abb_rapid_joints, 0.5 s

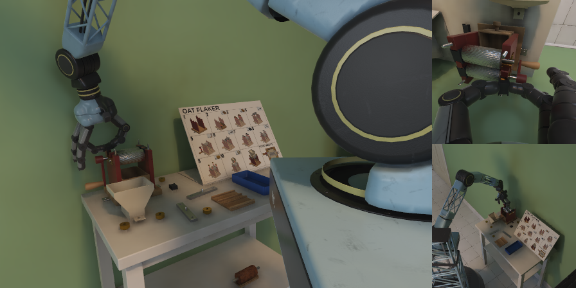R joints 34 42 -5 89 -20 41 -65, 640 -539 961, -3 -32 -95, 74 63 -24, 14, tips 0 -20 157, 30 95 176, 0 17 160, -30 94 176. Torso joints 506. Base. Camera 216 295 1155, 9 -97 -22, -100 -9 -4
MoveAbsJ [34.2,41.6,-4.8,89.2,-19.6,40.8,-65.3], vmax, fine, tool0;
g_MoveTo 14.1;
Set_thumb [0.0,-20.4,156.9];
Set_index [30.3,95.2,175.7];
Set_middle [0.0,17.0,159.5];
Set_ring [-30.3,94.1,175.9];
Set_torso [505.9];
Set_base [0.0,0.0,0.0];

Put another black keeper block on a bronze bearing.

MoveAbsJ [34.8,42.1,-4.3,89.3,-19.1,39.8,-65.6], vmax, fine, tool0;
g_MoveTo 0.0;
Set_thumb [0.0,-7.2,150.7];
Set_index [30.3,95.7,175.6];
Set_middle [0.0,-5.0,146.5];
